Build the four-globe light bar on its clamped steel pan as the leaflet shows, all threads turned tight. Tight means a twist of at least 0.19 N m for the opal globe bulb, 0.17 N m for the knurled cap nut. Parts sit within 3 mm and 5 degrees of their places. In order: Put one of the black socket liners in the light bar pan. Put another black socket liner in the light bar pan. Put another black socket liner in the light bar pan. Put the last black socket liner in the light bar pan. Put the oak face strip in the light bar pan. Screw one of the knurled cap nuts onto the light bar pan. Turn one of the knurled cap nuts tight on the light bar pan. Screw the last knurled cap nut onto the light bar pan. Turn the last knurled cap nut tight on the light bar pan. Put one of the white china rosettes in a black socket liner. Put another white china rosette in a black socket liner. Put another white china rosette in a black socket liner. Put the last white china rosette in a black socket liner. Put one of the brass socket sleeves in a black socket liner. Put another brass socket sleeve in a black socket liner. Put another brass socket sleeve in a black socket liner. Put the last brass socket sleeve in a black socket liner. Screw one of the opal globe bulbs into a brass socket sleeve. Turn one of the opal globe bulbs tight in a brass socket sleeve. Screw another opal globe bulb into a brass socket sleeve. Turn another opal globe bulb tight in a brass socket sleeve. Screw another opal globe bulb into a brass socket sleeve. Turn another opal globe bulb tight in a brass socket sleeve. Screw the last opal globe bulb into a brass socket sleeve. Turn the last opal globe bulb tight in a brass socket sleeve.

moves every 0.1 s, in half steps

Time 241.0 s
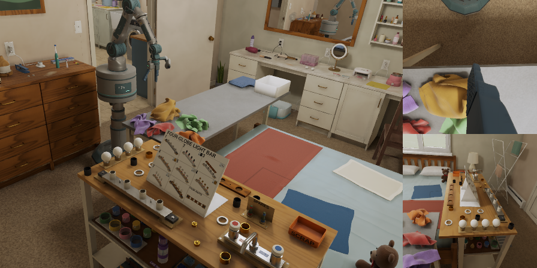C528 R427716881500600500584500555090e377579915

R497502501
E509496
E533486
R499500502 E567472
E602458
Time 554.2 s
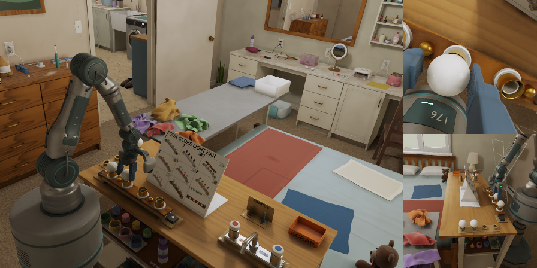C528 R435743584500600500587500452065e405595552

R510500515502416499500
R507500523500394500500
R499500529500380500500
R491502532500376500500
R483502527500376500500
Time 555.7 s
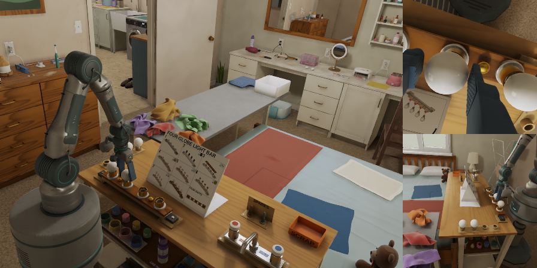C528 R423743591500600500415500553065e398594555

R489500467498376501500
R497500467500376500500
R504502467500376500500
R513502469500376500500
R518502472498374499500
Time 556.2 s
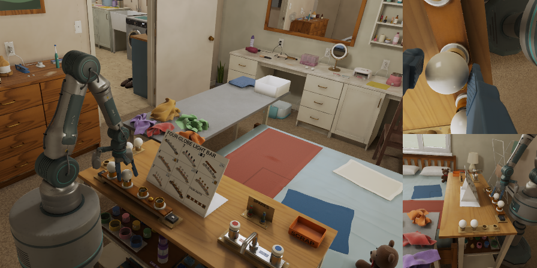C528 R423743584499600501414500449065e398593551

R523502477499374497500
R526502481500376497500
R530502487499376498500
R533502496499376498500
R529502503500382498500
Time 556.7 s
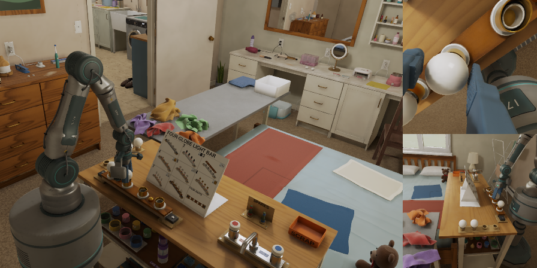C528 R430743580500600500505500400065e402593550

R522500509500396498500
R514500510499426498485
R506502505498464499500
hold
hold
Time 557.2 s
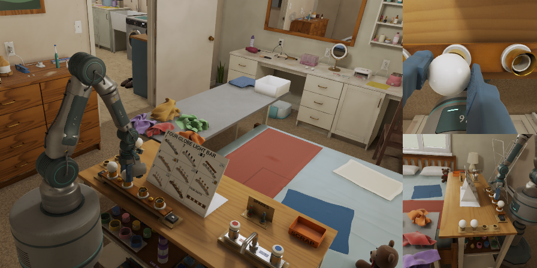C528 R433743582500600499556500417054e404594551

hold
hold
R496502495501520498495
R488502492500552500500
R479502492502586501500
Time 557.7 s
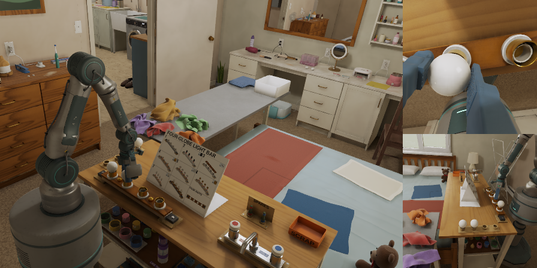C528 R432743581500600500536500407054e403594551

R474502494502608501500
R471502500502620501500
R469502506502624502500
R471502512503626504500
R475502518503626503500
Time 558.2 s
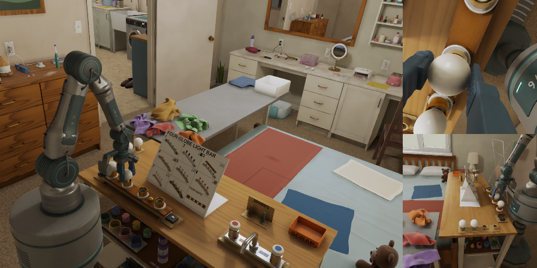C528 R425743582500600499437500423054e400593551

R479502523503624501500
R485502527503624500500
R491502530503624499500
R497502531502624501500
R504502531502624500500
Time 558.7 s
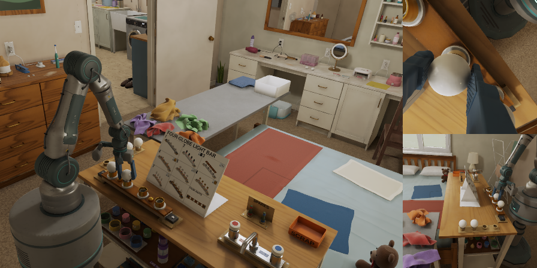C528 R422743588500600498402500520054e399594554

R511502529504624500500
R517502526504624499500
R522502522503624498500
R526502517501626499500
R529502511501626498500
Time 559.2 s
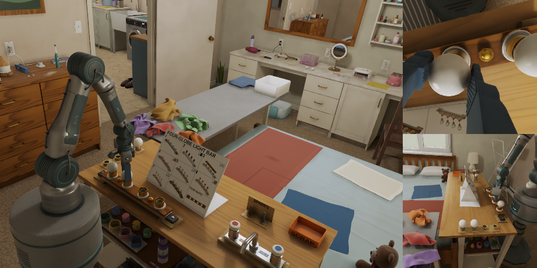C528 R427744594499600499473500596054e401596557

R531502504501624498500
R531502497500624498500
R530502491500624498500
R527502484499624498500
R523502479499624498500
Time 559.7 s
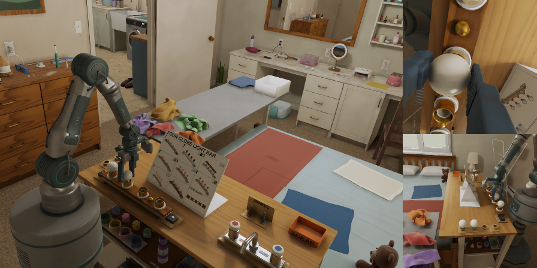C528 R434744592499600500573501569054e404597557

R518502475500626500500
R512502471500626500500
R505502469498624499500
R500502471498616500500
R494502474498602500500
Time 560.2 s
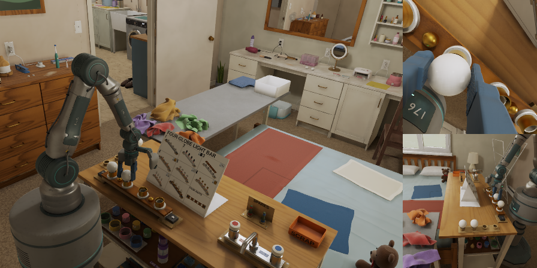C528 R436744586500600501598500479054e405596553

R494502481498574500500
R496502489498536501500
hold
R499502498500500500500
hold
R499502498500500500512
hold
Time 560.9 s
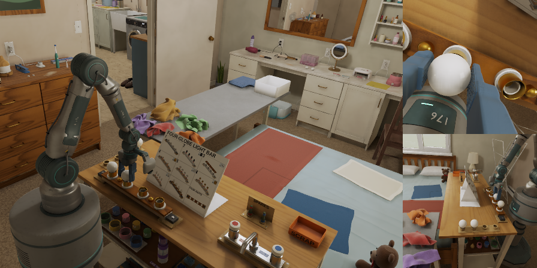C528 R435744584500600500585500448054e405595553

hold
hold
R500500500500496500500
R505500501500474500500
R510502508500448500500
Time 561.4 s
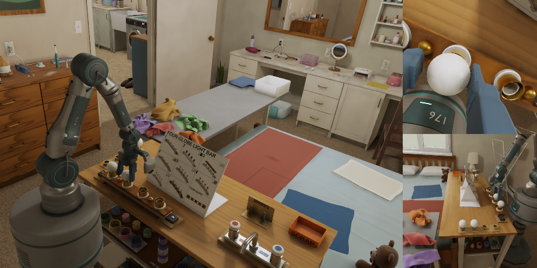C528 R435744584500600500589500454066e405595553

R509502518500418500500
R505502524500398500500
R498500527502388498500
R491502528502386498500
R485500526500386500500
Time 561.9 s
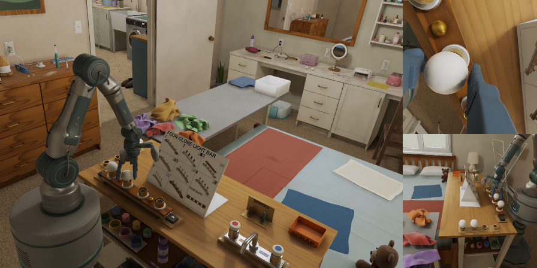C528 R436744590500600500593500537066e406597556

R482502523500386500500
R478502519500386500500
R472502514500388500500
R470500508500388500500
R468500502503386501500
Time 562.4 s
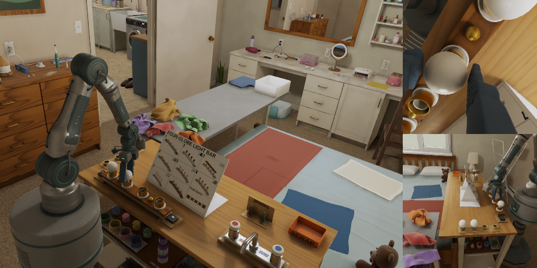C528 R430744595500600499520501598066e403597558

R471500496502386502500
R472502492500386500500
R472502486500386500500
R474502480500386500500
R478502475500388500500
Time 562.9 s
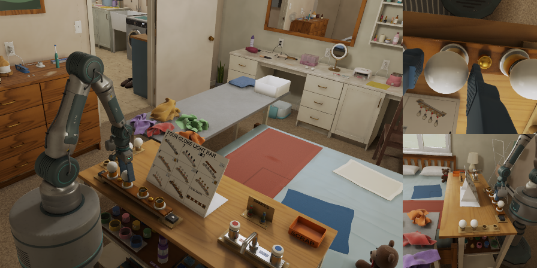C528 R424744593500600500428500569066e399595557

R485502473500386500500
R491502470498386501500
R497500469500386500500
R503502469500386498500
R507502468500386498500
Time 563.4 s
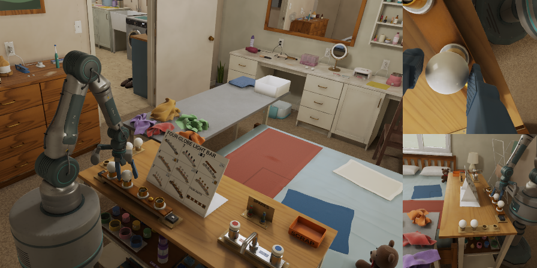C528 R422744586500600501403500477066e398594553

R513502472498386500500
R518500475498390499500
R519502484498406499500
R516502491499428499485
R511502498499458498500
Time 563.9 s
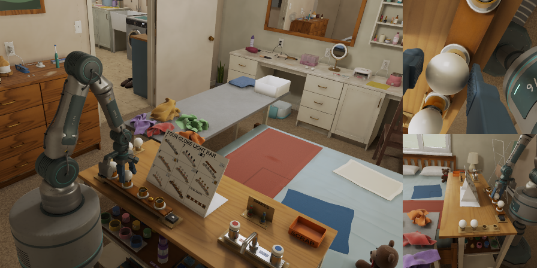C528 R426744581500600500454500411064e401593551

hold
R499502498500498500500
R497502499500504500500
R494502502500526500495
R490502507500552500500
